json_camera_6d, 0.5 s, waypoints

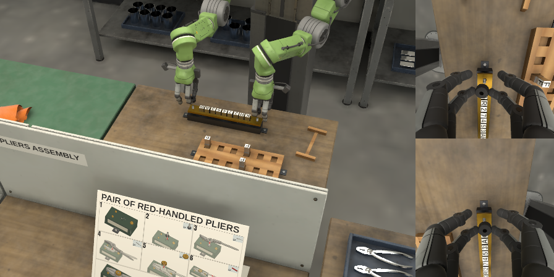R -75 -155 1882, 3 70 71, 30 -69 66, 44, tips 18 -30 146, 18 30 147, -18 18 147, -18 -19 147. L 195 -96 1818, 3 70 71, -30 69 -66, 44, tips 19 30 147, 18 -30 146, -18 -25 148, -18 14 145. Base. Camera 1330, -3 -70 -71
{"right": {"position": [-0.075, -0.155, 1.882], "rotation": [-0.953, -0.198, 0.229, 0.301, -0.687, 0.661], "gripper": 0.044, "thumb": [0.018, -0.030, 0.146], "index": [0.018, 0.030, 0.147], "middle": [-0.018, 0.018, 0.147], "ring": [-0.018, -0.019, 0.147]}, "left": {"position": [0.195, -0.096, 1.818], "rotation": [0.953, 0.196, -0.230, -0.301, 0.687, -0.661], "gripper": 0.044, "thumb": [0.019, 0.030, 0.147], "index": [0.018, -0.030, 0.146], "middle": [-0.018, -0.025, 0.148], "ring": [-0.018, 0.014, 0.145]}, "base": [0.000, 0.000, 0.000]}

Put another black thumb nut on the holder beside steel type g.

{"right": {"position": [-0.075, -0.154, 1.883], "rotation": [-0.953, -0.197, 0.230, 0.301, -0.687, 0.662], "gripper": 0.044, "thumb": [0.018, -0.030, 0.146], "index": [0.018, 0.029, 0.147], "middle": [-0.018, 0.002, 0.141], "ring": [-0.018, -0.002, 0.141]}, "left": {"position": [0.195, -0.096, 1.818], "rotation": [0.953, 0.196, -0.230, -0.301, 0.687, -0.661], "gripper": 0.045, "thumb": [0.019, 0.030, 0.147], "index": [0.018, -0.030, 0.146], "middle": [-0.018, -0.018, 0.147], "ring": [-0.018, 0.008, 0.142]}, "base": [0.000, 0.000, 0.000]}
